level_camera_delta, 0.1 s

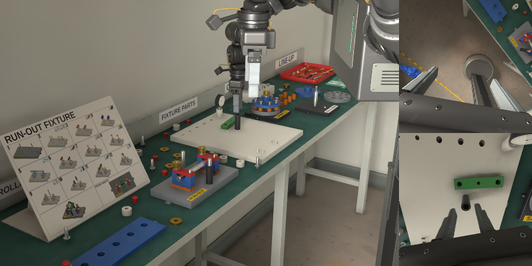R 144 692 2024, 0 100 0, 29 0 96, 38. L 110 339 1150, 0 100 0, 2 0 100, 110. Base. Camera 781, 0 37 93, 100 0 0

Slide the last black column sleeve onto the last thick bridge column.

R500515500 B500500500
